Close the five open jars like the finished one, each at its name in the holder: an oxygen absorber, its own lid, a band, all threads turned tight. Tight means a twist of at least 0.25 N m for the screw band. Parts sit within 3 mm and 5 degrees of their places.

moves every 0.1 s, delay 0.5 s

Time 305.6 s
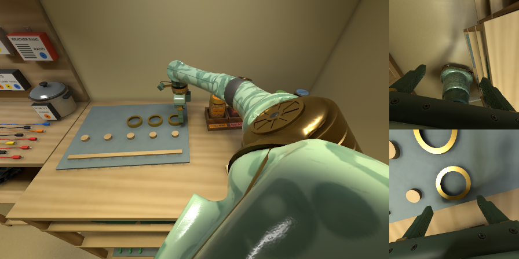C545 R482633406500600500501500600089e530569352 L366603261503600498550501586110e425574233 E441545

B519512501
B521513500
B523514500
B525515501
B526515501
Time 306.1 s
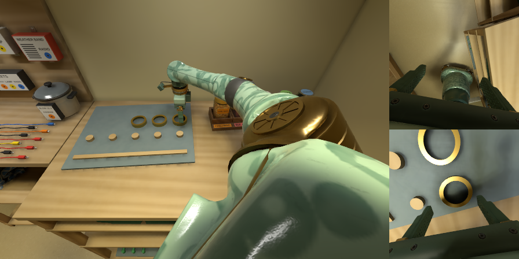C545 R482633405500600500501500600089e531569352 L366603261503600497550501586110e426574232 E441545

B527516500
B527517500
B527517501
B527516501
B526516501
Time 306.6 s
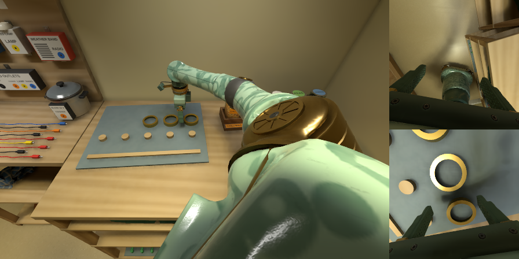C545 R482633406500600500501500600089e531569352 L366603261503600498550501586110e426574233 E441545

B525516500
B524514500
B522513500
B520512501
B518511501
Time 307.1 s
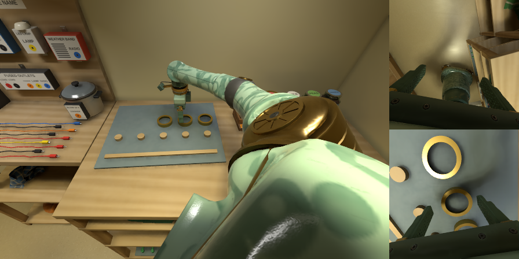C545 R482633406500600500501500600089e531569352 L366603261503600498550501586110e426574233 E441545

B515509500
B512508500
R501499500 B509506500
B506504500
hold
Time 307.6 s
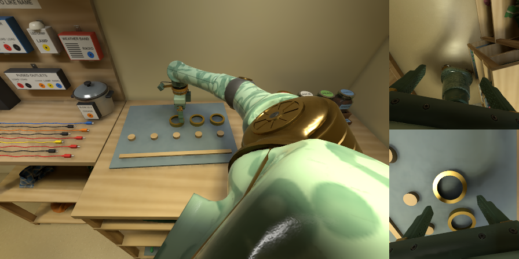C545 R482633406500600500501500600089e531569352 L366603261503600498550501586110e426574233 E441545

hold
hold
hold
Re501493503
Re502487505
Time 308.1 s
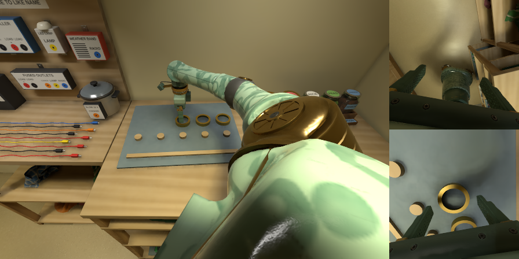C545 R482633406500600500501500600089e531569352 L366603261503600498550501586110e426574233 E441545

Re502485505
R501499499e502486504
Re500487504
R501500499e499488504
Re498488504
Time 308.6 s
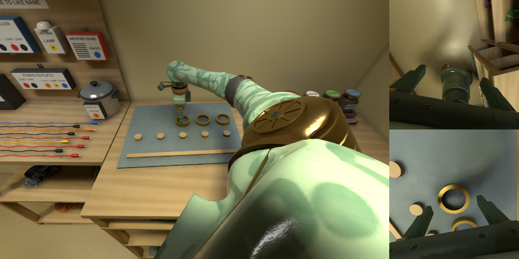C545 R482633406500600500501500600089e531566353 L366603261503600498550501586110e426574233 E441545

Re498487504
Re498488503
Re497489503
R500499499499500500500
hold
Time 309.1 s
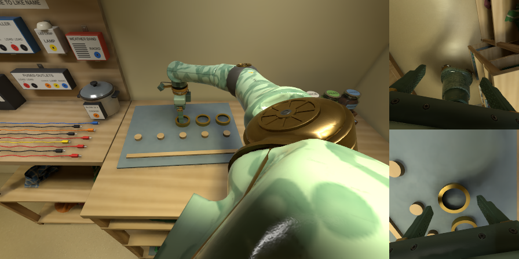C545 R482633406500600501501499600089e531559355 L366603261503600498550501586110e426574233 E441545

R501500500500500500500
R501500500
hold
R500501499
R500508499
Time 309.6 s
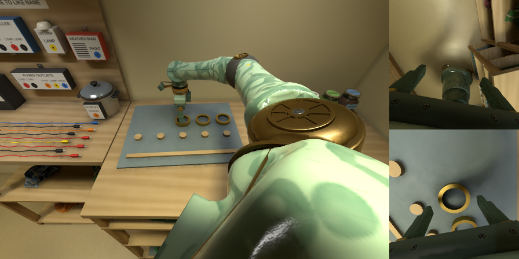C545 R482633406500600500501500600089e530555356 L366603261503600498550501586110e426574233 E441545

R501513499
R501514499
R501513500
R500511500
R500509500
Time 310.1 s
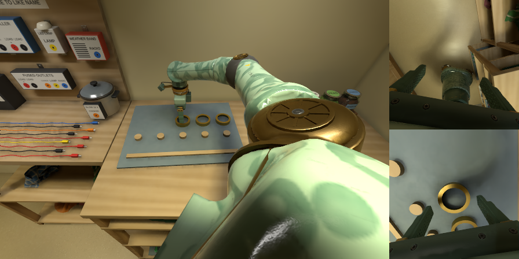C545 R482635406500600500501500600089e530555356 L366603261503600498550501586110e426574233 E441545

R500505499
hold
hold
R501499500500500500478
hold
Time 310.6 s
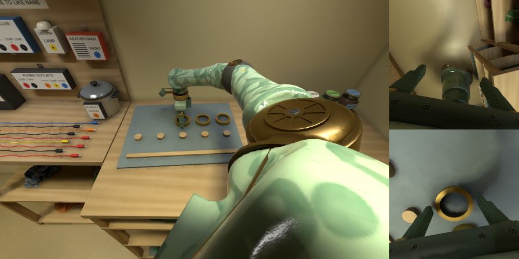C545 R483641406500600500501500600089e527559355 L366603261503600498550501586110e426574233 E441545

hold
hold
hold
hold
R501489500500496500500
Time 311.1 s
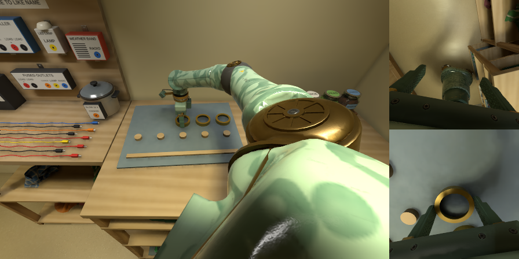C545 R483642405500600500501500600073e527559355 L366603261503600498550501586110e426574233 E441545

R503479500500491500500
R513477501499487500500
R522481503499484500500
R528484504499483500500
R531486504500482500500
R531486504500482500500
R531486504499482500500
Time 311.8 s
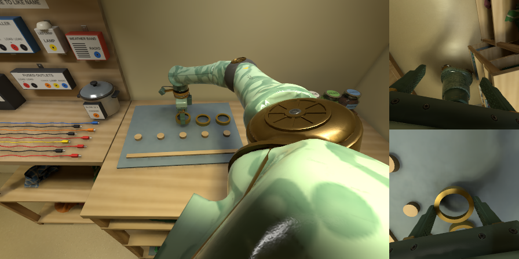C545 R485635406500600500489500599073e532556356 L366603261503600498550501586110e426574233 E441545

R531486504499482500500
R531486505500482501500
R532485504500482500500
R531485504499482500500
R531485504499482500500
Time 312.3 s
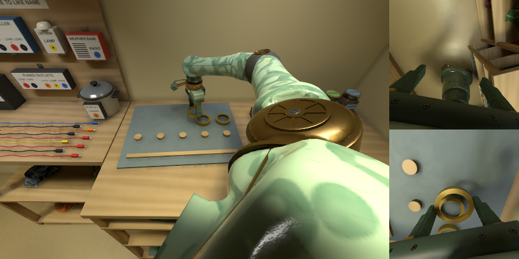C545 R501627408500600500457500590073e545551355 L366603261503600498550501586110e426574233 E441545

R531486505500482500500
R531486504500482500500
R531486504500482500500
R531486504500482500500
R531485505499482500500
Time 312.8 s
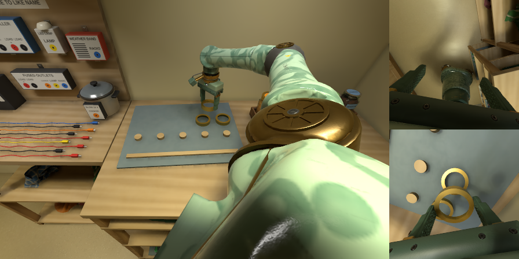C545 R517620411500600500430500571073e556546352 L366603261503600498550501586110e426574233 E441545

R531485505499482500500
R530486504500482500500
R530486504500482500500
R530486504500482500500
R528487504500484500500
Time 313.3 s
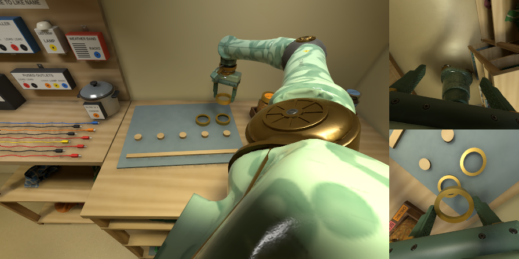C545 R534612414500600500410500543073e563542349 L366603261503600498550501586110e426574233 E441545

R523489503500487500500
R513494502500492500500
hold
hold
hold
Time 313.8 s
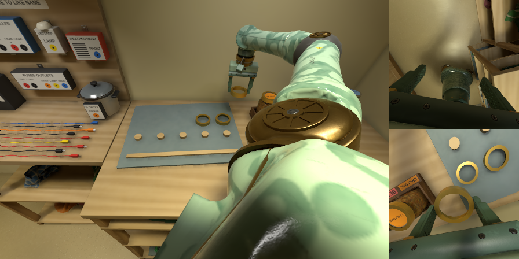C545 R550605416500600500401500512073e568539347 L366603261503600498550501586110e426574233 E441545

R500499499 B499500500
B496498500
B491494500
B485491500
B480488500
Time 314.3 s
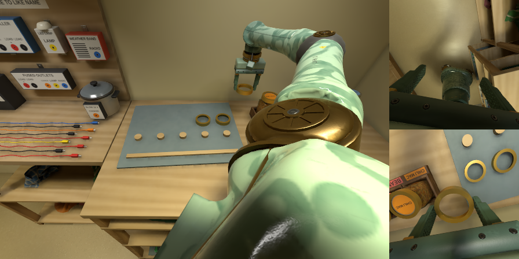C545 R553604417500600500400500505073e569539346 L366603261503600498550501586110e426574233 E441545

B476486500
B472483501
B468481501
B465479501
B462478500
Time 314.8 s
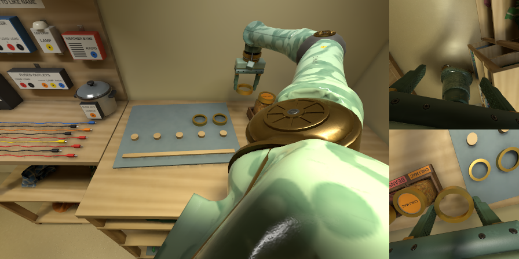C545 R553604417501600500400501505073e569539346 L366603261503600498550501586110e426574233 E441545

B460477500
B460477500
B459476501
B459476501
B460476500
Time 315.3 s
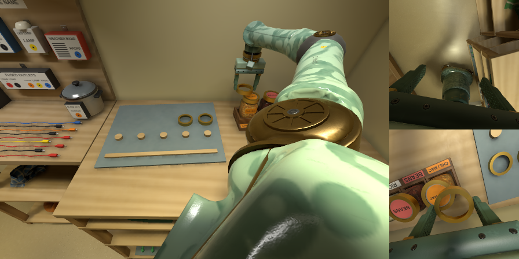C545 R553604417501600500400501505073e569539346 L366603261503600498550501586110e426574233 E441545

B462477500
B464479500
B467481501
B470482501
B474484500
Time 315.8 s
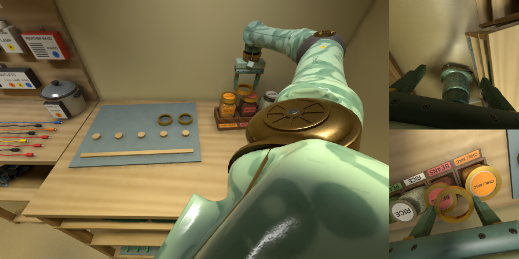C545 R553604417500600500400500505073e568539346 L366603261503600498550501586110e425574233 E441545

B478487500
B483490500
B488493500
B493496500
hold
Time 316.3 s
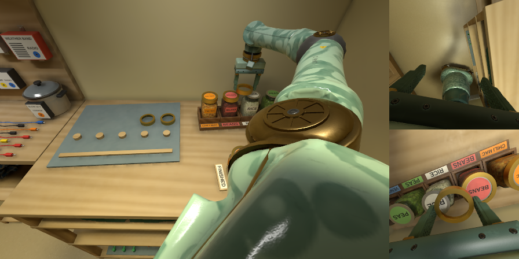C545 R553604417500600500400500505073e568539347 L366603261502600498550501586110e425574233 E441545

hold
hold
hold
hold
R503505497507500499500
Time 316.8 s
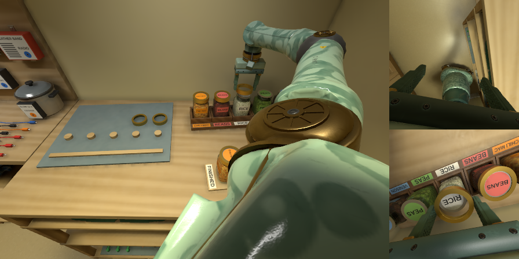C545 R553604417500600500400500505073e568539346 L366603261502600498550501586110e425574233 E441545

R504510494513500498500
R503510493510500499500
R501508497
R500506502
R500504504
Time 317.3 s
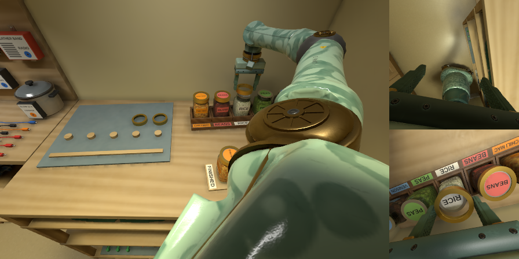C545 R554605416501600504400501505073e571538345 L366603260503600497550501586110e426574232 E441545

R501502503499500500500
R501503504497500501500
R501505504492500502500
R500505502489500502500
R500503498493500501504
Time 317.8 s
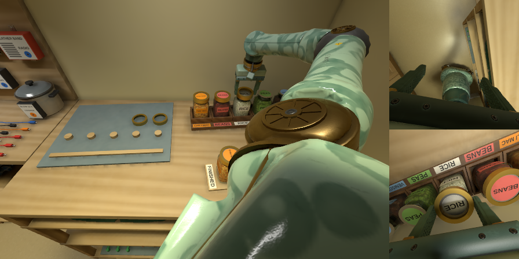C545 R555608416503599512400502505073e575536342 L366603261503600498550501586110e426574233 E441545

R499503497
R499503498499499501500
hold
hold
R499502499500500500500
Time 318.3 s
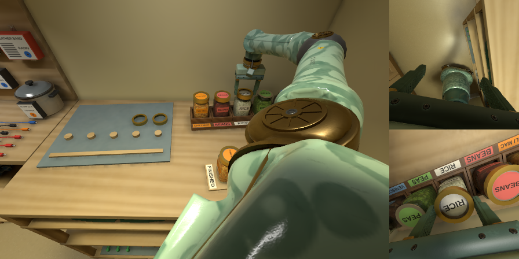C545 R555610417501600500400501505073e568540347 L366603261503600498550501586110e426574233 E441545

hold
hold
hold
R500503499500522500500
R500503499500543500500
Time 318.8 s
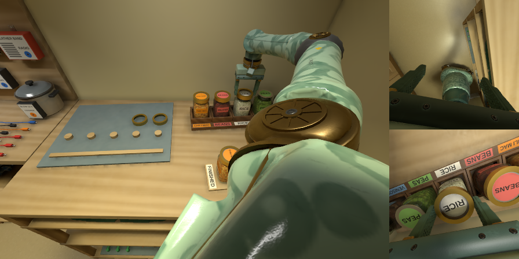C545 R555610416500600500400500505073e568540347 L366603261503600498550501586110e426574233 E441545

R500503499500552499500
R499503499500552499500
R500503499500553499500
R500503498500554499500
R500503498500553499500
R500503499500553499500
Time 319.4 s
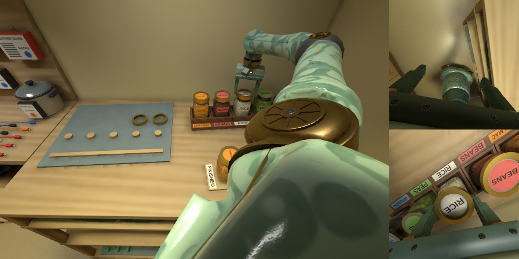C545 R555610417500600500410500544073e568540347 L366603261503600498550501586110e426574233 E441545

R500503499500553499500
R500503499500553499500
R500503499500553499500
R500503499500553499500
R500502499500553499500
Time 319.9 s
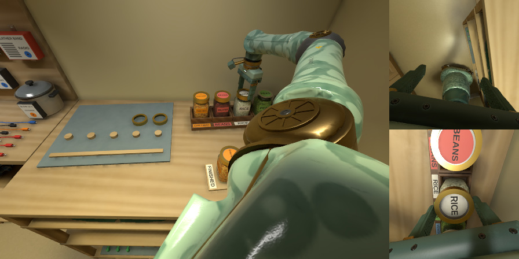C545 R555610416500600501486499599073e568539347 L366603261503600498550501586110e426574233 E441545

R500502499500553499500
R500502499501553499500
R500501499501553499500
R500501499500553499500
R500501499500553498500
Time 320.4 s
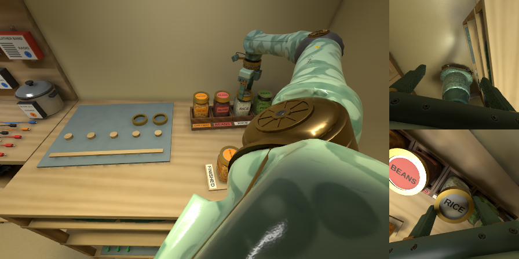C545 R555610416500600500574500567073e568539347 L366603261503600498550501586110e426574233 E441545

R500501499500553498500e501502500
R500500499500553498500
R501500499500552498500
R501500499500553499500
R501500498500553499500
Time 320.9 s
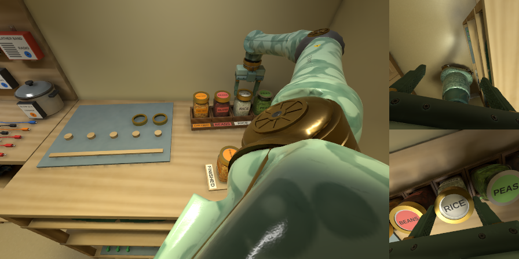C545 R555611416499600500597501476073e567538347 L366603261503600498550501586110e426574233 E441545

R500500498500552499500
R500500499499552499500
R500500499499549499500
R500500498499531499500
R500500498499512500512
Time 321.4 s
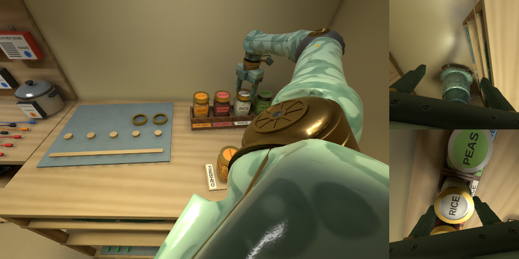C545 R555611416499600501534501406073e568538347 L366603261503600498550501586110e426574233 E441545

hold
hold
R500499500
hold
hold
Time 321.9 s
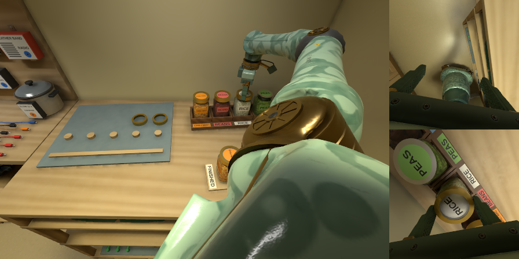C545 R555611416500600501460501408073e568537347 L366603261503600498550501586110e426574233 E441545

hold
R500500499500477500500
R500500499500455501500
R500499500500447501500
R501499500500447501500
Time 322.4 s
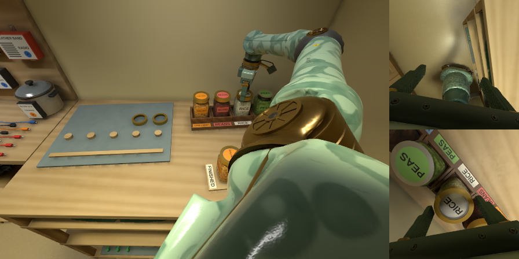C545 R555611416500600500459500409085e567538347 L366603261503600498550501586110e426574233 E441545

R500499499499446501500
R500499499499446501500
R500500500500446501500
R501500500500447500500
R501499500500446500500
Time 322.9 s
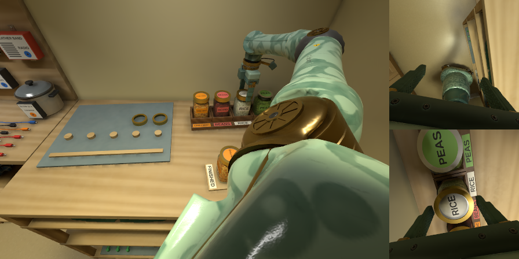C545 R555611416500600500530500404085e568538347 L366603261503600498550501586110e426574233 E441545

R500499499499446501500
R500500499499446501500
R500500500500447501500
R500500500500447501500e502503500
R501499499500446501500
